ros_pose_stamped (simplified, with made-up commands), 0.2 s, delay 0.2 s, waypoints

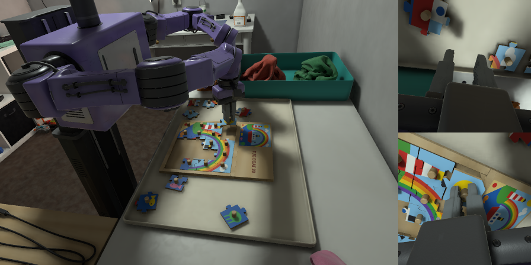R 413 106 57, 0 0 -100, 76 64 0, 11. L 377 257 74, 0 0 -100, -100 -4 0, 30. Base. Camera 575 -615 534, -29 76 -58, 95 29 -10
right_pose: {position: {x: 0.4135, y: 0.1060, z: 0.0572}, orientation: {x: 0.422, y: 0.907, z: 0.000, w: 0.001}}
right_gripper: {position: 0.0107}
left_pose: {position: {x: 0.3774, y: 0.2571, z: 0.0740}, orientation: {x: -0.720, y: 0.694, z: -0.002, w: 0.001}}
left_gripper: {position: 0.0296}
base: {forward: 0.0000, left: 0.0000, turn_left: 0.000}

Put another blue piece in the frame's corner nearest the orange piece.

right_pose: {position: {x: 0.4141, y: 0.1057, z: 0.0490}, orientation: {x: 0.427, y: 0.904, z: 0.000, w: 0.002}}
right_gripper: {position: 0.0066}
left_pose: {position: {x: 0.3780, y: 0.2588, z: 0.0740}, orientation: {x: -0.720, y: 0.694, z: 0.000, w: 0.002}}
base: {forward: 0.0000, left: 0.0000, turn_left: -0.001}
